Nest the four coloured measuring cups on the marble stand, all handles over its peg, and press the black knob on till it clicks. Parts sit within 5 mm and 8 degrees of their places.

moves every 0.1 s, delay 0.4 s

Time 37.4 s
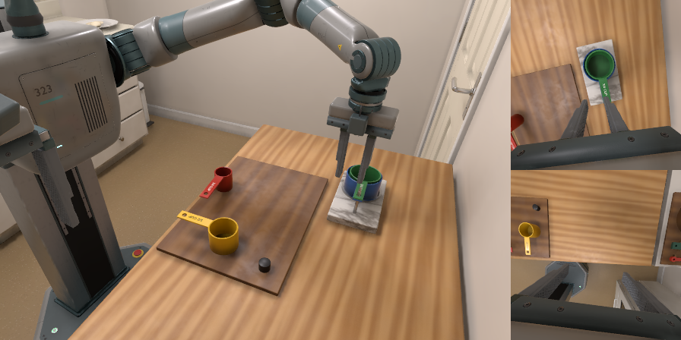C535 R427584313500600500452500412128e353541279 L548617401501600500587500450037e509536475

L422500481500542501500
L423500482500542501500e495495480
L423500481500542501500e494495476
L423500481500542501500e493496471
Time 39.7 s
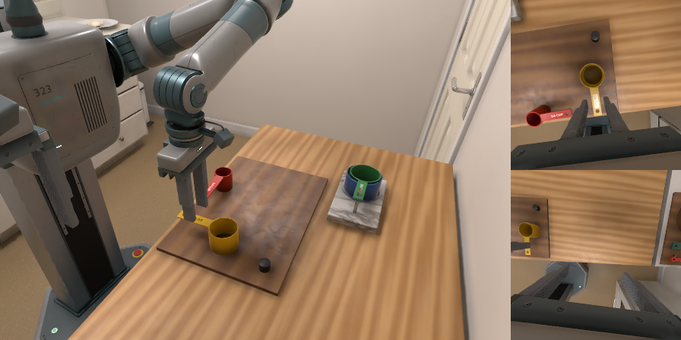C535 R427584313500600500452500412128e353541279 L467625379500600500460501408037e501530452

L499520502
L499515501
hold
L499503502
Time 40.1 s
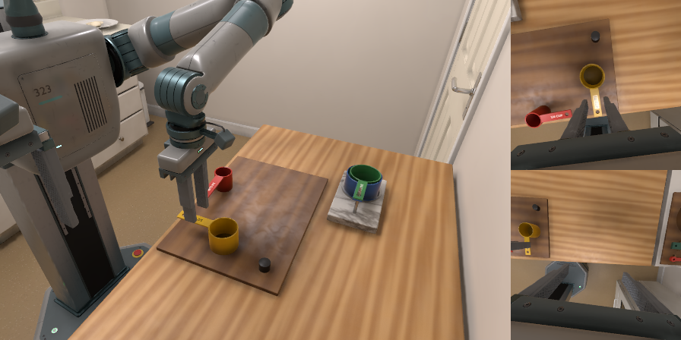C535 R427584313500600500452500412128e353541279 L467626379500600500460501408037e501531452

hold
hold
hold
L500499501500500500462
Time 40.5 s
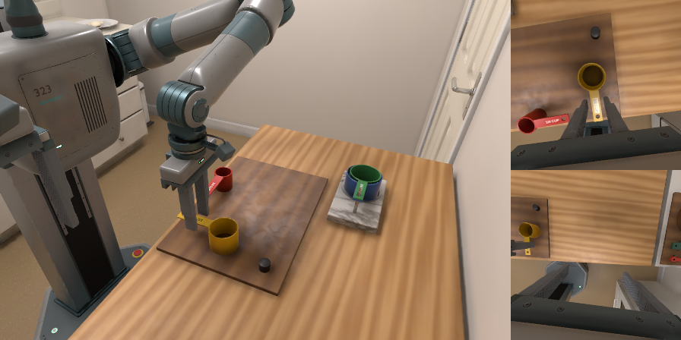C535 R427584313500600500452500412128e353541279 L467631379500600500460501408037e502534450

hold
hold
hold
hold
hold
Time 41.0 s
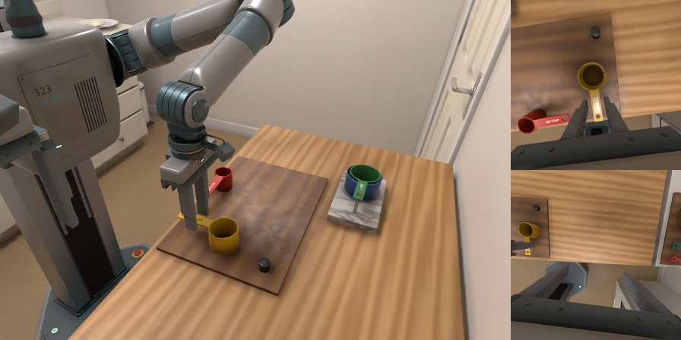C535 R427584313500600500452500412128e353541279 L467631379500600500460501408037e502534451

L500482501
L501464502
L508445503499498500500
L517438506499494500500
L535445511500484500500
L552460516500473500500e501484534
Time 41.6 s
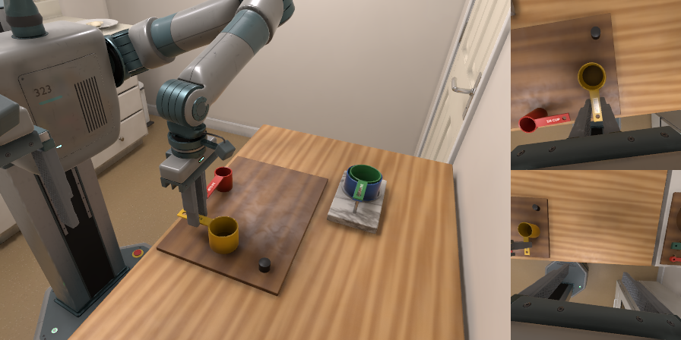C535 R427584313500600500452500412128e353541279 L467629379500600501460501408020e502534451

L565477519500465501500e505493534
L572489520500462500500e507499532
L575496521500461500500e507503527
L575498522500461499500e507506523
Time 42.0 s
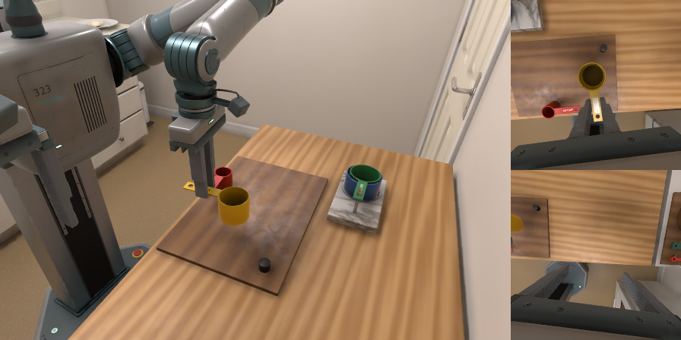C535 R427584313500600500452500412128e353541279 L474610381500600500470500404020e501525459

L574499522500461499500
L574499521500461499500
L575500521500460499500
L575500521500460499500
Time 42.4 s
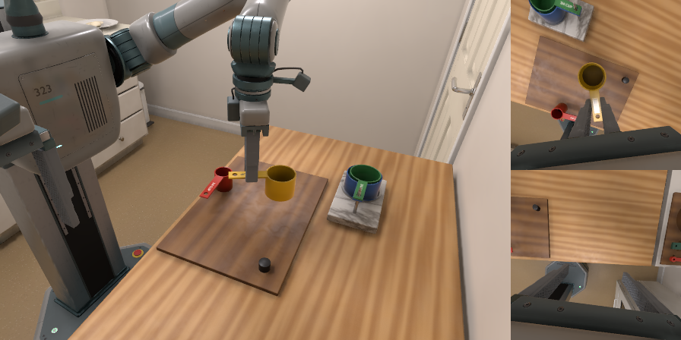C535 R427584313500600500452500412128e353541279 L495606386499600500508500400020e503524470

L575500522501460498500
L574500522501462498500
L572502521500466499500
L567505519500471499500
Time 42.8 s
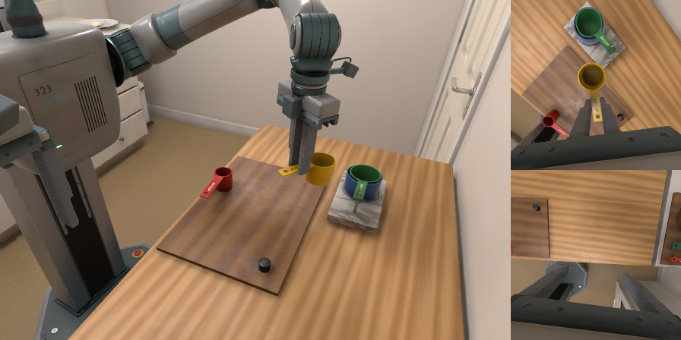C535 R427584313500600500452500412128e353541279 L524606394499600500557501418020e505526476

L552513515500481499500
L534520510
L517517505
hold
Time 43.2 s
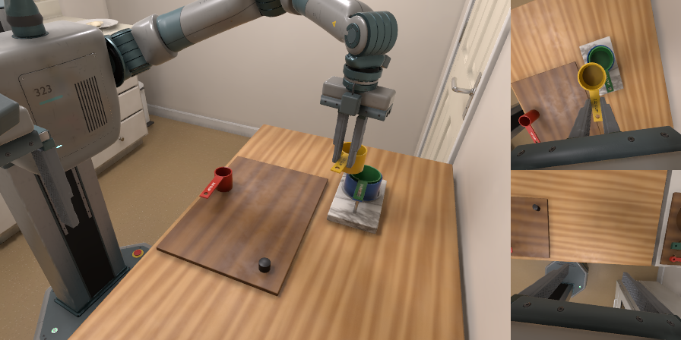C535 R427584313500600500452500412128e353541279 L549607401499600500586501449020e507531476

L501502501500500499500
hold
hold
hold
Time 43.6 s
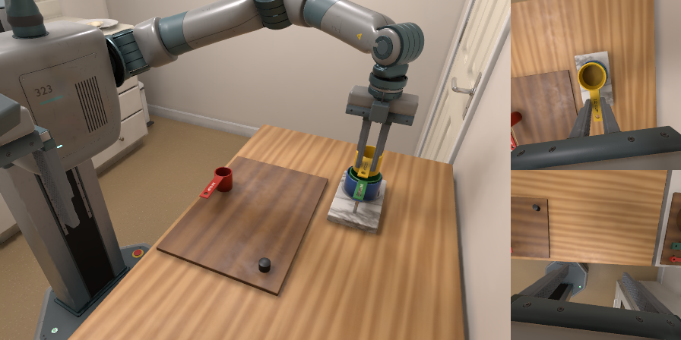C535 R427584313500600500452500412128e353541279 L560612404499600500592501460020e509537472

hold
hold
L498499501
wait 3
L499502501
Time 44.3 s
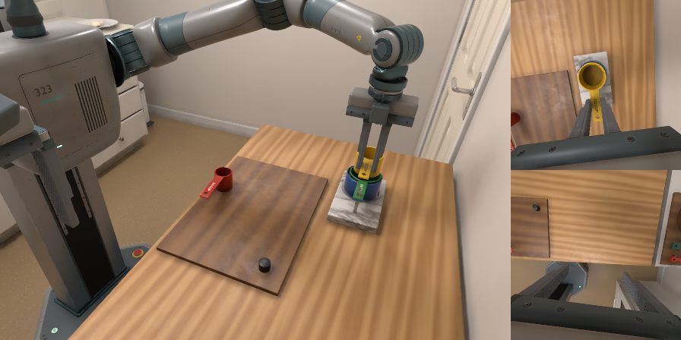C535 R427584313500600500452500412128e353541279 L561613404500600500592500460020e509538472

L499507501
L499515501
L499521501
L499523501
L499521501
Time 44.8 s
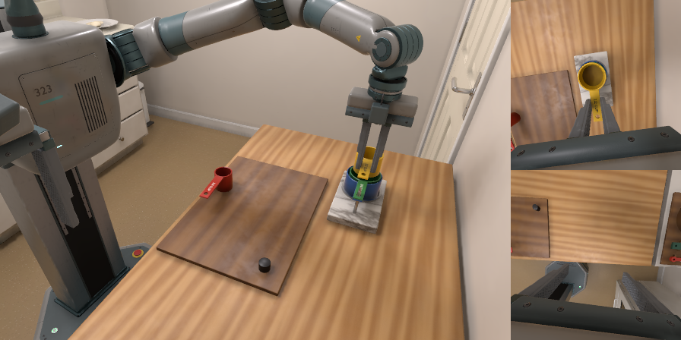C535 R427584313500600500452500412128e353541279 L560613404500600500592500460020e509538472

L499517501
L500513501
L499510502
L499508502
